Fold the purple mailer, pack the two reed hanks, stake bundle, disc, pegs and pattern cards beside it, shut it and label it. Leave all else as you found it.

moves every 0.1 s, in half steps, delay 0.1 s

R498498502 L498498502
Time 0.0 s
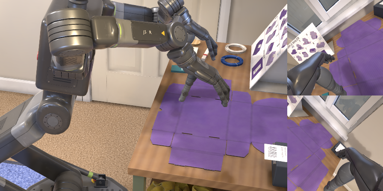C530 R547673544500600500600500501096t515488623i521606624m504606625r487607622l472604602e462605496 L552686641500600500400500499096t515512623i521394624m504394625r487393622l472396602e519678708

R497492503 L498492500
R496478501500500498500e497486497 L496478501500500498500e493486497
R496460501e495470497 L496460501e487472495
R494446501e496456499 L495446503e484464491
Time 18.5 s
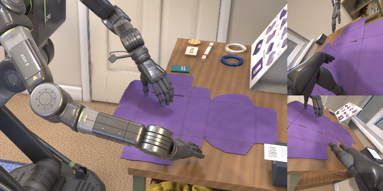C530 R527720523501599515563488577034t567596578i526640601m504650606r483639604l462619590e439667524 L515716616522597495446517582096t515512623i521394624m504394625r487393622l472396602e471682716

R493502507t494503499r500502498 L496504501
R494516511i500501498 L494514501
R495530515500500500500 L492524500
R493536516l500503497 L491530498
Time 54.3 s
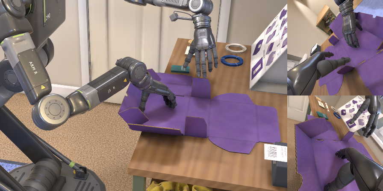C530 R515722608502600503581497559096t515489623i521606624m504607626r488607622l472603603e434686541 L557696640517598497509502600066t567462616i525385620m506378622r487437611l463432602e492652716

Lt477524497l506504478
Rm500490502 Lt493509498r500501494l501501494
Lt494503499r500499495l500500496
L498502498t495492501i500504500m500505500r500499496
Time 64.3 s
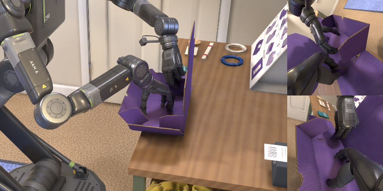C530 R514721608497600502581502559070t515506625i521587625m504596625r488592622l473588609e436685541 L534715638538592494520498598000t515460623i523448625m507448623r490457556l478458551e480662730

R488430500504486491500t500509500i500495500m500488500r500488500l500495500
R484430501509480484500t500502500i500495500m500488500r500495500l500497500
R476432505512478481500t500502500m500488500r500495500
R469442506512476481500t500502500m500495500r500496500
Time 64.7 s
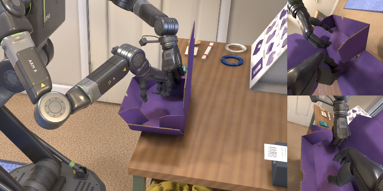C530 R512707608505600506574492567050t515514625i521578626m504581625r488580622l473579609e437682537 L534715637538592494520498598000t515460623i523448625m509449623r490457556l478458551e480662730

R455460509515478483500t500503500m500496500
R444476514519478484500t501511498i500493499m500497499
R434488516521478485500t500501500i501500500m500498500
R432492516521478485500t500499500i500501500
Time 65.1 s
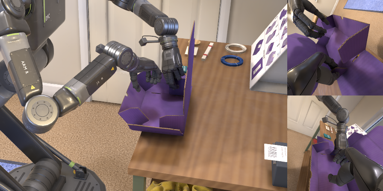C530 R503699611515597519561476575038t516521624i521573625m504575625r488576622l473578609e430681531 L534715637538592494520498598000t515460623i523448625m508449623r490457556l478458551e480662730

R430494518521478485500
R433496520521480485500
R432510526518486488500
R431526533513494493500
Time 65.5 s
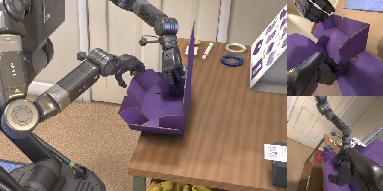C530 R490697615521591535546459578043t515518624i521575625m504575625r488576622l473578609e417682525 L534715637538592494520498598000t515460623i523448625m508449623r490457556l478458551e480662730

R430542539509500496500
R431550541507502496500
R439560541507504496500
R454568536505504497500
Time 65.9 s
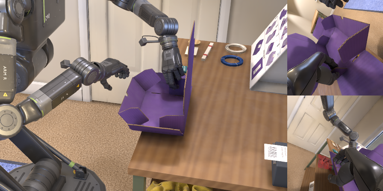C530 R476705623524588541544452576043t515518624i521575625m504575625r488576622l473578609e404686526 L534715637538592494520498598000t515460623i523448625m508449623r490457556l478458551e480662730

R477582527502506498500
R494588520500506500500
R505590515500506500500
R513580512500506500500
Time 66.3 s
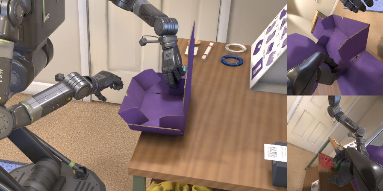C530 R472721628527587542547450573043t515518624i521575625m504575625r488576622l473578609e395691532 L534715637538592494520498598000t515460623i523448625m508449623r490457556l478458551e480662730

R527558505
R540534498
R530516496
R512506498
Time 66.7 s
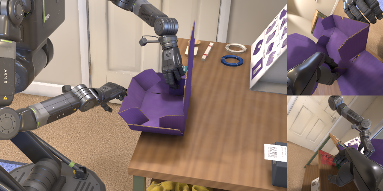C530 R479731629528587541548450572043t515518624i521575625m504575625r488576622l473578609e399693535 L534715637538592494520498598000t515460623i523448625m508449623r490457556l478458551e480662730

hold
hold
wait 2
R499502504
hold
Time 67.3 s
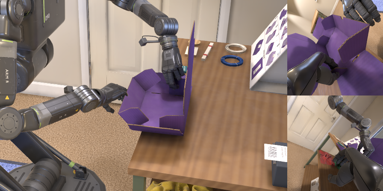C530 R479731629528587541548450572043t515518624i521575625m504575625r488576622l473578609e400693535 L534715637538592494520498598000t515460623i523448625m508449623r490457556l478458551e480662730

hold
hold
R506480501 L499524504
R514460499
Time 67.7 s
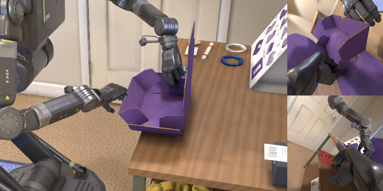C530 R479731629528587541548450572043t515518624i521575625m504575625r488576622l473578609e400693535 L534715637538592494520498598000t515460623i523448625m508449623r490457556l478458551e480662730

R522450498
R526452497
R528460496
R530464496l499500500
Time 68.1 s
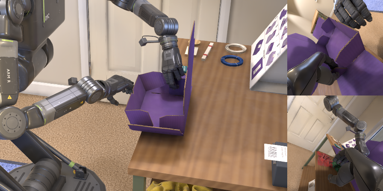C530 R484721628528587541548450572043t515518624i521575625m504575625r488576622l473578609e403692535 L534715637538592494520498598000t515460623i523448625m508449623r490457556l478458551e480662730

R528474496
R526480497
R516490499
hold
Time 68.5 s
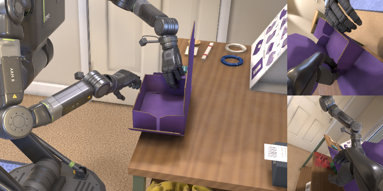C530 R490716627528587541548450572043t515518624i521575625m504575625r488576622l473577609e409691534 L534715637538592494520498598000t515460623i523448625m508449623r490457556l478458551e480662730

hold
hold
Rl498502500 L495524505500500488500t504475488i498511494m497510495
L493524506499500474500t503479491i498509496m497508497
Rl498502500 L491524508497500466500t503482493i498508497m497507497
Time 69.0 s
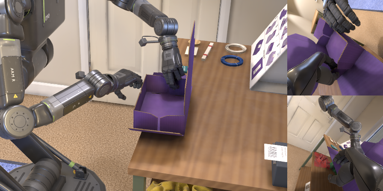C530 R490716627528587541548450572043t515518624i521575625m504575625r488576622l473578609e410691534 L534715637541591493520498598000t515460623i523448624m508448623r490457556l478458551e479662730

L493524507497500464500t503484494i498507497m498506497
L493524506496500462500t503486495i499506497m499506497
L493524506497498464500t503487496i499506498m500506498
L493526506496500468500t503488496i499505498
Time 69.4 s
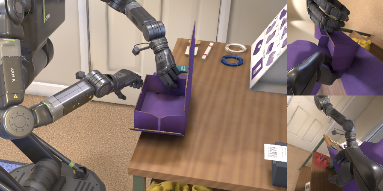C530 R490716627528587541548450572043t515518624i521575625m504575625r488576622l472579609e410691534 L534716638563577490519497598000t513460623i523448624m505448624r490457556l478458551e473666735

Rl499500500 L495530505496500472500
L495534505499500476500t504488496i499505498m500505497
L495538503500498482500t504489496
L495534503
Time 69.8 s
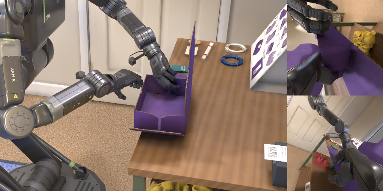C530 R490716627528587541548450572043t515518624i521575625m504575625r488576622l472579609e410691534 L534717638577562487518497598000t512461623i523447624m506448624r490457556l478458551e465674736

L495530505502500498500m500504499
Rl501500500 Li499504499
hold
Rl501499500 Lt504489497
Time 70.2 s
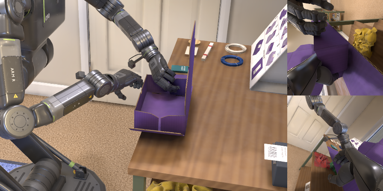C530 R490716627528587541548450572043t515518624i521575625m504575625r488576622l472579609e410691534 L534718638579559487518497598000t512461623i523448624m506448624r490457556l478458551e463675736

R488496490498498502500t500501500 Lt505480493i498508497m499508496l500501501
R469488470495498503500 Lt507470486i497514494m499513493
R464478444487498507500 Lt507469484i497514493m499514492
R473468420480496512500 L497528505t508468484i497515493l501500500
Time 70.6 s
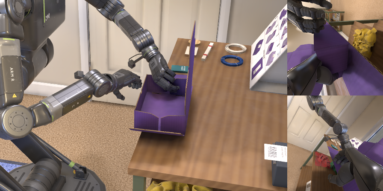C530 R488715624527588540548452573042t515518624i521575625m504575625r488576622l473578609e408690532 L534718638579560487518497598000t511461623i523448625m505448624r490457556l478459552e464675736

R487462405473494518500
R490462400470494521500
R494462401471492518500
R500460402476490513500
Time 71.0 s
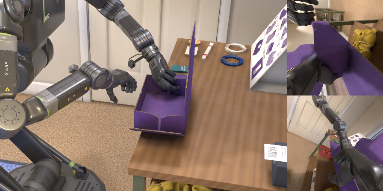C530 R484708606516595525550470581042t515519624i521575625m504575625r488576622l473578609e409677518 L534718638579560487518497598000t511460623i522448624m506449624r490457556l478459552e464675736

R512460401481488508500
R522460399486486503500
R528460400492486500500
R530460400493484497500
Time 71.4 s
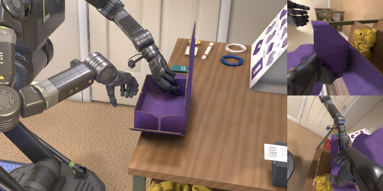C530 R485700586509599513545484588042t515519624i521575625m504575625r488576622l473578609e410662508 L534718637579560487518497598000t511460623i522448624m506449624r490457556l478459552e464675736

R531460402491484498500
R531460402492484500500
R531470402497486496500
R530488400505488493500
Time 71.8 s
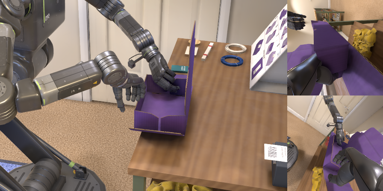C530 R492691565509599509534488593042t515519624i521575625m504575625r488576622l473578609e410654505 L534718637579560487518497598000t511460623i522448624m506449624r490457556l478459552e464675736

R532504395510488490500
R531514394514488487500
R535526401517488484500
R538540415519488484500
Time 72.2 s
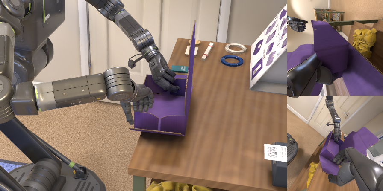C530 R499690544515598516525480595042t515519624i521575625m504575625r488576622l473578609e410654504 L534718637579560487518497598000t511461623i522448624m506449624r490457556l478459552e464675736

R541554443519488484500
R546566474519486482500
R549558519515488483500
R548530564508490488500
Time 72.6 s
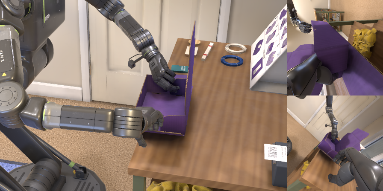C530 R508700531524592532514464592042t515519624i521575625m504575625r488576622l473578609e419661510 L534718637579560487518497598000t511461623i522448625m506449624r490457556l478459552e464675736

R546504593502494491500
R545496607501494494500
R541502608499496494500m500506502
R535496591496498493500e546508533
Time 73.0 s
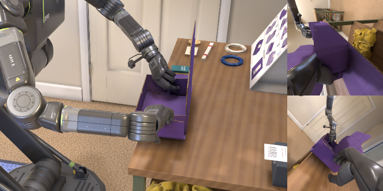C530 R517702546529588539506458591041t515519624i521575625m504573625r488576622l473578609e428667517 L534718637579560487518497598000t511461623i522448625m506449624r490457556l478459552e464675736

R521492571496500493500m500503501
R509488555498500492500
R504488548498500492500
R503490546498500490500m499501500
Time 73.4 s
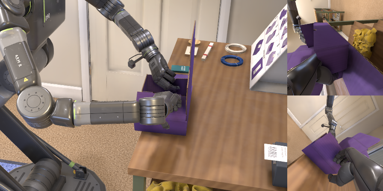C530 R523700561533587538502459591042t515519624i521575625m504577626r488576622l473578609e431669520 L534718637579560487518497598000t511460623i522448625m506449624r490457556l478459552e463675736

R503492544498500492500m500499500
R504494538m500498499
R503494534
R503496534502500498500
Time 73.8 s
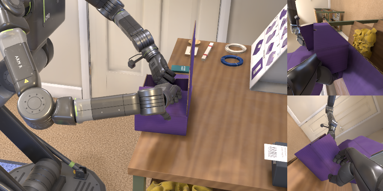C530 R524698569537585537500460592041t515519624i521573625m504576626r488576622l473578609e431670521 L534718637579560487518497598000t511460623i522448625m506449624r490457556l478459552e463675736

R503502532i501504500
R501512526499502496500i501505501
R500520518
R499526515497500495500i500505501
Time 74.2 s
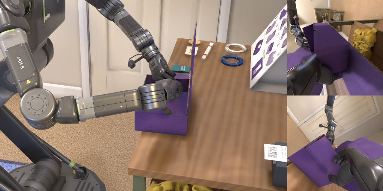C530 R525698574538585537500460591041t515519624i521573625m504575625r488576622l473578609e432672523 L534718637579560487518497598000t511460623i522448625m506449624r490457556l478459552e463675736

R498530511494500493500i500504500
R498530511490504492500
R498528509486506493500
R496528509484508493500
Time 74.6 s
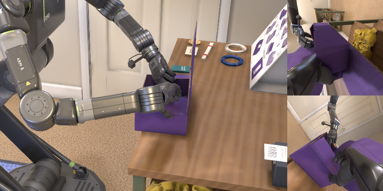C530 R525702577542584534499463593043t515519624i521577625m504575625r488576622l473578609e430674524 L534718637579560487518497598000t511460623i522448625m506449624r490457556l478459552e463675736

R495528507480508492500i501500500e506498501
R495530507478510490500i501499500
R495528505476512491500i501498500
R495530505478512490500i500497500
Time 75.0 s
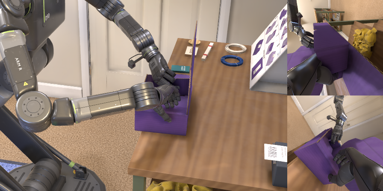C530 R525707578548585521503474597044t515519624i521579625m504575625r488576622l473578609e428674523 L534718637579560487518497598000t511460623i522448625m506449624r490457556l478459552e463675736

R494526501482508491500i500496501
R496516499489504494500
R498508498
Ri501498500
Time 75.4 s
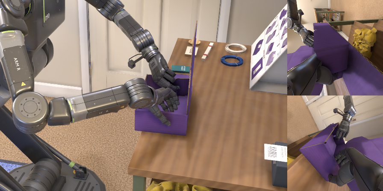C530 R524711578554584509507485599042t515519624i521576626m504575625r488576622l473578609e425674521 L534718637579560487518497598000t511460623i522448625m506449624r490457556l478459552e463675736

Ri501498500
R500506498498502502500t500502500i500496499m500498500r500497500l500498500
R502514498493504514500t500505500i500497499m500495500r500495500l500495500
R504522499487506525500r500495500
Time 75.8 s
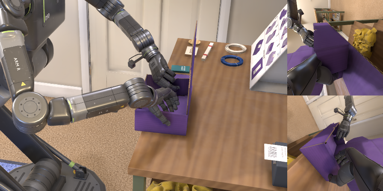C530 R525711578554584508507485599041t515519624i521575626m504575625r488575622l473578609e425674522 L534718637579560487518497598000t511460623i522448625m506449624r490457556l478459552e463675736

R506526499484508530500t500504500i501500500m500495500r500495500l500495500
R505524497484510530500t500504500i500501500m500495500r500495500l500495500
R503522495488508529500t500504500m500501500r500495500l500495500
R503520495491504526500t500504500m500501500r500495500l500495500
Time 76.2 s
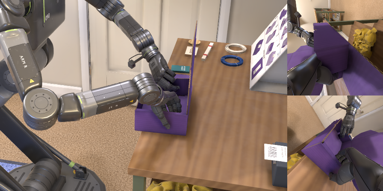C530 R525716578538593498514496599033t515524624i521574625m504570625r488569622l473571609e433672524 L534718637579560487518497598000t511460623i522448625m506449624r490457556l478459552e463675736

R501518494493502524500t500504500r500495500l500495500
R501516494492502522500t499504500r499500500l500495500
R499512494495502515500t499504500r500501500l500495500
R499508496498502509500t500504500l500495500
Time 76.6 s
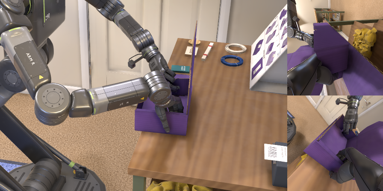C530 R525719576521597492516505599029t515529624i521575625m504571625r487565622l473565609e440670527 L534718637579560487518497598000t511460623i522448625m506449624r490457556l478459552e463675736

Rt500504500l500495500
R499502496500500502500t500504500l500500499
R499502496502500502500t500504500l500501500
R499502496t500504500
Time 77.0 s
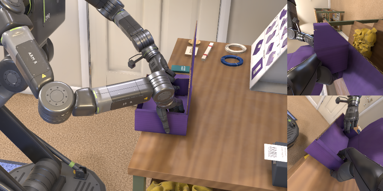C530 R525720576517598491516506599024t515533624i521575625m504571625r487567622l472562609e442669528 L534718637579560487518497598000t511460623i522448625m506449624r490457556l478459552e463675736

R497502496502500502500t500504500
R497502496506500501500t501511496i500494499m500497499r500500499l500506500
R497502495514498497500t503523490i500488498m500494498r500499499
R497502495521498494500t504531483i499483496m500491497r500497499
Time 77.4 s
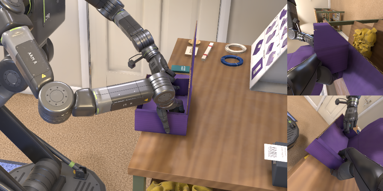C530 R525720575517598494515504599020t515537624i521574625m504570625r487568622l473565610e441670528 L534718637579560487518497598000t511460623i522448625m506449624r490457556l478459552e463675736

R498500498527496492500t504527486r500495499
R497498505529494492500i500490497m500493498l500498500
R497498507529494492500m501493498r500496499
R497498507527494492500i500490497m501492498
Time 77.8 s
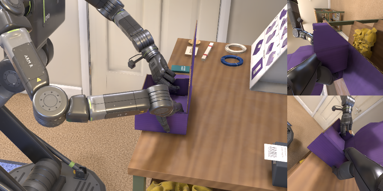C530 R525720573521597510513487598004t515546621i520565623m504566624r487566621l473569609e438672527 L534718637579560487518497598000t511460623i522448625m506449624r490457556l478459552e463675736

R497498507519496494500t503523488m500494498
R499494506
Ri500493498m500497498
Rt503526487m500497499
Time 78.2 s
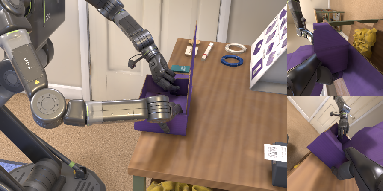C530 R525720574523595520509477597005t516543622i521563623m504563624r487564621l473568609e436674528 L534718637579560487518497598000t511460623i522448625m506449624r490457556l478459552e463675736

hold
R497496507502502491500 L497524507
R496496509492504481500 L497516505502498498500
R494496509484506473500 L498508502
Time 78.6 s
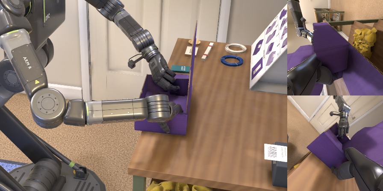C530 R525720573525595519510478597005t516544622i521563623m504563624r487564621l473568609e436674528 L534718637579560487518497598000t511460623i522448625m506449624r490457556l478459552e463675736

R492498512479506468500 L500502500500500498500
R492500510479506468500t502523488m500494497r501496499l501498499e480504492 L500500500
R493502506481508465500t502523488i499489497m501491496 L498500500
R493506504483506467500 L496502499500500500500
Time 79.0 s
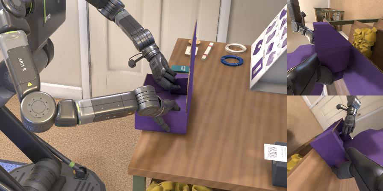C530 R525720574542590504511490599004t517546621i521565623m504565625r487566621l473567609e429675524 L535717638579560488518497598000t512460623i522447625m506449624r490457556l478459552e464675736

R493512504486506470500
R495522503489504478500t500522488r500495498
R495530503491504486500t502525486m499492497r500495499l499499500
R496536501491504487500
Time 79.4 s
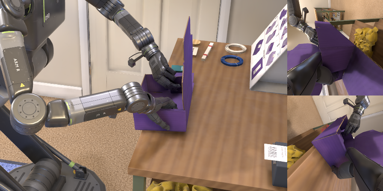C530 R525718574556582496513496599004t517547621i521565624m505566625r488566622l474567609e424676522 L534716637580559488518497598000t512460623i522447625m506449624r490457556l478459552e464675736

R494542501
R494544501
hold
hold
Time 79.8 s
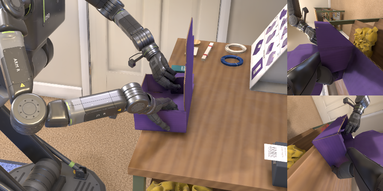C530 R525719574556583496514496599004t518547621i521565624m504566625r488566622l473567609e424676522 L535716637580559488517497598000t512460623i522447625m506449624r490457556l478459552e464675736

hold
hold
R492532502491500486500t501521489i499489497m500492497 L496504501t505473487i498514493m499512493l500500499
R492524502493500487500t500509496i500495499m500497499r500498499l500499500 L498504500t502488496i500506498m500505498l500500499
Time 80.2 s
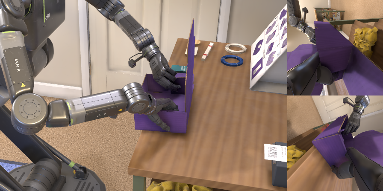C530 R525719574555584496515496599004t518547621i521565624m504566625r488567622l473568609e424676522 L535716637580559488517497598000t512460623i522447625m506449624r490457556l478459552e464675735

R494516501496500491500t500499500i500501500m500501500r500501500l500501500 L498502500500500500500t500501500i500499500m499500500l500500501
R494508501496502493500t500499500 Lm498499500l500500501
R492498502499500494500t500499500i500502500m500502500r500502500l500502500 L492496502t500501500i499498500m500498500
R486488503499500494500t500499500i500502500m500502500r500503500l500503500 L484490501500498500500t500501500i500498500m499498500
